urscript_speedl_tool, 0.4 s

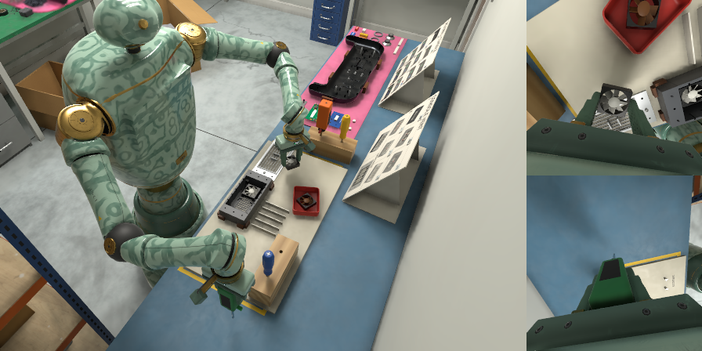R -73 866 378, -1 100 0, -88 -1 47, 42. L 106 975 927, 0 100 0, -91 0 -42, 49. Base. Camera 1057, 0 75 66, 100 -1 0

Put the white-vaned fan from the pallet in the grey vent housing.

speedl(in_tool([0.000, 0.000, 0.000, 0.00, 0.00, 0.00]), a=5) # right
rq_move(182) # right
speedl(in_tool([0.069, 0.202, 0.000, 0.01, 0.00, 0.69]), a=5) # left
rq_move(165) # left
set_base([0.000, 0.000, 0.000])
